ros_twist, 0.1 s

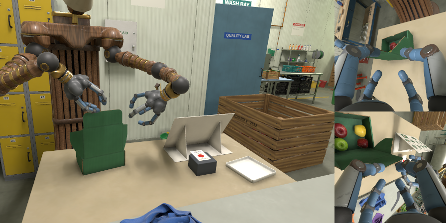R 687 -14 375, -2 71 -71, 72 51 48, 44, tips 0 -32 179, 32 0 179, 0 32 179, -32 0 179. L 729 168 319, -60 -51 -62, -59 81 -9, 72, tips 0 46 179, 46 0 179, 0 -46 179, -46 0 179. Base. Camera 1765 -262 682, -82 48 -29, 49 87 5

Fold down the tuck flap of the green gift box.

right_twist: {linear: {x: -0.035, y: 0.103, z: -0.105}, angular: {x: -0.01, y: -0.11, z: 0.05}}
right_gripper: {position: 0.036}
right_thumb: {thumb_x: 0.000, thumb_y: 0.010, thumb_z: 0.000}
right_index: {index_x: 0.000, index_y: 0.000, index_z: 0.000}
right_middle: {middle_x: 0.000, middle_y: -0.012, middle_z: 0.000}
right_ring: {ring_x: 0.015, ring_y: 0.000, ring_z: 0.001}
left_twist: {linear: {x: 0.000, y: 0.000, z: 0.000}, angular: {x: 0.00, y: 0.00, z: 0.00}}
left_gripper: {position: 0.072}
left_thumb: {thumb_x: 0.000, thumb_y: 0.000, thumb_z: 0.000}
left_index: {index_x: 0.000, index_y: 0.000, index_z: 0.000}
left_middle: {middle_x: 0.000, middle_y: 0.000, middle_z: 0.000}
left_ring: {ring_x: 0.000, ring_y: 0.000, ring_z: 0.000}
cmd_vel: {linear: {x: 0.000, y: 0.000}, angular: {z: 0.00}}
